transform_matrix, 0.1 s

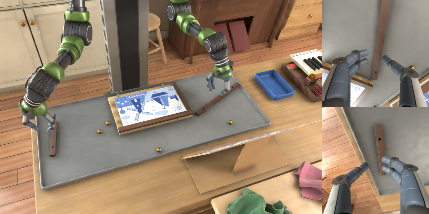R 502 -499 846, 0 3 -100, 20 98 3, 30, tips 0 -24 145, 12 23 147, -12 22 147. L 511 262 833, -3 -1 -100, 92 40 -3, 30, tips 0 24 145, 12 -23 146, -12 -23 147. Base. Camera 1275 -333 1704, -63 26 -73, 35 94 4
right matrix: -0.980 0.199 0.003 0.502 0.199 0.979 0.033 -0.499 0.004 0.033 -0.999 0.846; gripper: 0.030; thumb: 0.000 -0.024 0.145; index: 0.012 0.023 0.147; middle: -0.012 0.022 0.147
left matrix: -0.401 0.916 -0.029 0.511 0.916 0.401 -0.015 0.262 -0.002 -0.032 -0.999 0.833; gripper: 0.030; thumb: 0.000 0.024 0.145; index: 0.012 -0.023 0.146; middle: -0.012 -0.023 0.147
base: 0.000 0.000 0.000

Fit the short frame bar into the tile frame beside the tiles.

right matrix: -0.985 0.173 0.001 0.505 0.173 0.984 0.033 -0.484 0.005 0.033 -0.999 0.835; thumb: 0.000 -0.024 0.146; middle: -0.012 0.023 0.147
left matrix: -0.385 0.922 -0.030 0.515 0.923 0.385 -0.014 0.278 -0.001 -0.033 -0.999 0.832; thumb: 0.000 0.023 0.146; index: 0.012 -0.022 0.147
